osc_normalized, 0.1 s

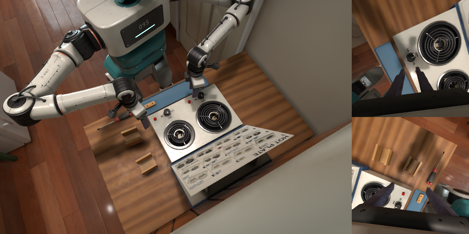R 330 -230 947, 0 0 -100, -100 -3 0, 110. L 387 64 909, 1 0 -100, 88 -48 1, 39. Base. Camera 713 -324 1809, -29 24 -93, 67 75 -1

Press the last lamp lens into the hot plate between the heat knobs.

[0.000, 0.000, 0.000, 0.000, 0.000, 0.000, -0.72, -0.045, 0.130, 0.040, 0.003, 0.017, 0.001, -0.23, 0.000, 0.000, 0.000]
